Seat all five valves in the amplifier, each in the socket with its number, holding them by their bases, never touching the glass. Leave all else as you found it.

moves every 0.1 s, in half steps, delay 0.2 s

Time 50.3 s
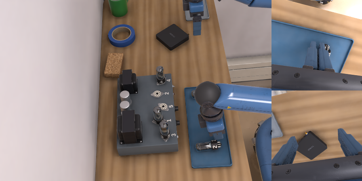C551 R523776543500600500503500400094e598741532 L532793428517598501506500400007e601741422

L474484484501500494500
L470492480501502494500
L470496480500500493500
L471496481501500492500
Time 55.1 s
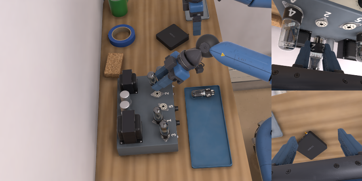C551 R522776543500600500503500400094e598741532 L480773471421560489514500401030e597737439

hold
L499502498
hold
L499500498
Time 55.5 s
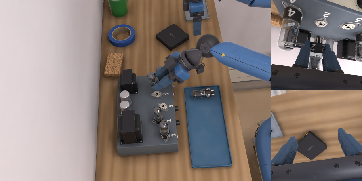C551 R523776543500600500503500400094e598741532 L481773471421560489514500401030e597737439

hold
hold
L503506500499498513500
L504514499498498524500
L507518500495500524500
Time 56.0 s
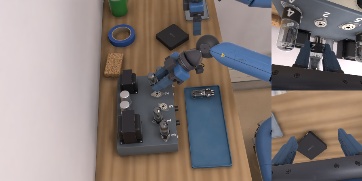C551 R523776543500600500503500400094e598741532 L480773471421560489514500401030e597737439

L506516501497502520500
L504514502
L503514500500500503500
L500510500
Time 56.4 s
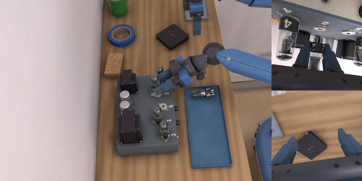C551 R523776543500600500503500400094e598741532 L481776471412547487515500401030e601739438

L500508500
L500508500
L500508500
L500510500
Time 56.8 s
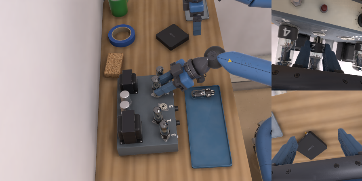C551 R523776543500600500503500400094e598741532 L481779471412545487515500401030e601739438

L502510499
L503508500
hold
hold
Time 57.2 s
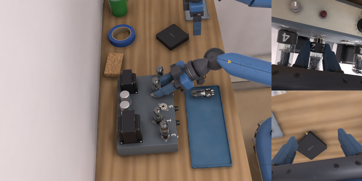C551 R523776543500600500503500400094e598741532 L481781471412545487515500401030e601738439

L500516500500500497500
L500526500501500494500
L500532500501500492500
L502538499
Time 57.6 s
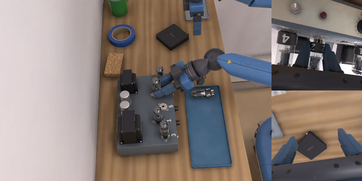C551 R523776543500600500503500400094e598741532 L481782471412545487515500401030e600738439

L502544499501500492500
hold
L502522499501500492500
L502508499502502496500
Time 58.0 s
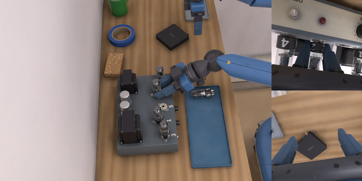C551 R523775543499600500503500400094e598740532 L481783471412545487515500401030e599737440

L502498499502502499500
L500490500500500500500
L500488500
hold
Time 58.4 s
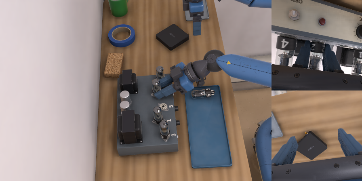C551 R522776543500600500503500400094e598741532 L481783471412546487515500401030e600738439

hold
hold
L500492500
L500496500501500502510
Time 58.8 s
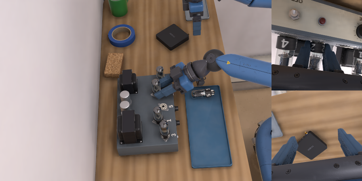C551 R522776543500600500503500400094e598741532 L481783471412546487515500401030e600738439

hold
hold
hold
hold
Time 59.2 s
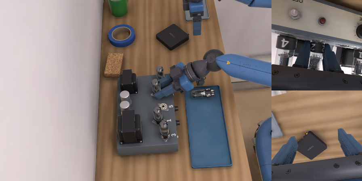C551 R523776543500600500503500400094e598741532 L481783471412547487515501401030e600738439

hold
L502498499
hold
L506500501499500498500
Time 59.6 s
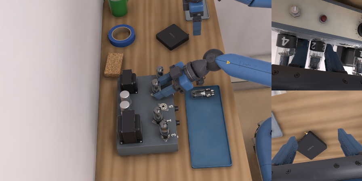C551 R522776543500600500503500400094e598741532 L481782471412546487515501401040e600738439

L531486505501500494500
L555472507502500486500
L570466508503500473500
L574468510505502459500
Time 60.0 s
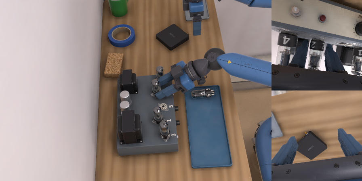C551 R522776543500600500503500400094e598741532 L484781471413548487515501401040e602739438

L571486513505504449500
L564498513504506445468
L559506514505506442500
L558508512504506440500
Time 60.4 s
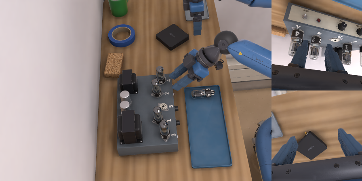C551 R523776543500600500503500400094e598741532 L499776474429570490514500401040e608741436

L557512510504506440500
L556514509504506440500
L553518508505506442500
L546524509505506442500
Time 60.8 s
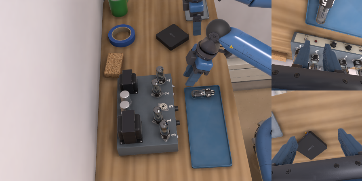C551 R522776543500600500503500400094e598741532 L512777476464593496508499400025e600738439

L535534507503506446500
L524538502503506453500
L513526501503502473500
L504506499501500492500
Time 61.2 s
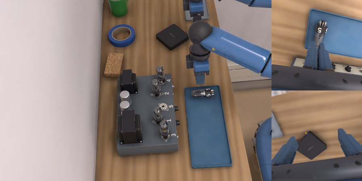C551 R523776543500600500503500400094e598741532 L522783478505600499503499400007e589732442

hold
L502498499
hold
hold
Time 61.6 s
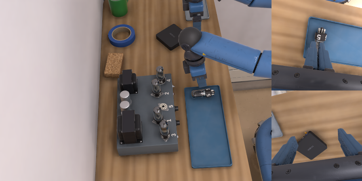C551 R522776543500600500503500400094e598741532 L523786478517598501502500400007e585730443

L518508501
L537516500
L542524499
L536526501
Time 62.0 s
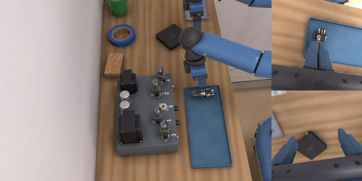C551 R522776543500600500503500400094e598741532 L525787479517599501502500400007e587731443

L520522500
L505516496
L500508483
L499504468
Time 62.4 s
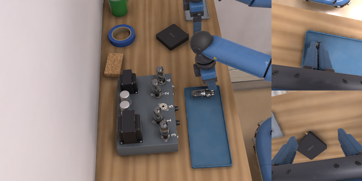C551 R523776543500600500503500400094e598741532 L532792479517599501502500400007e593734441

L501504460
L502504459
L501504457
L501506460
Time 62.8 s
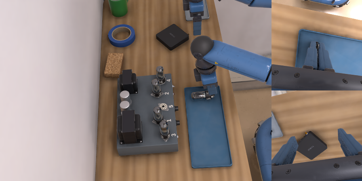C551 R523776543500600500503500400094e598741532 L532793473517599501502500400007e594736438

L500508470
L500506480
L500498490
L500490500
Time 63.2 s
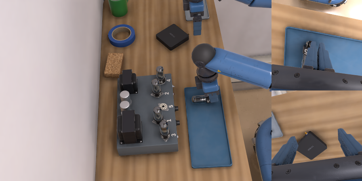C551 R523776543500600500503500400094e598741532 L532793465517599501502501400007e596737435

L499492526
L497498544
L497504534
L500508510
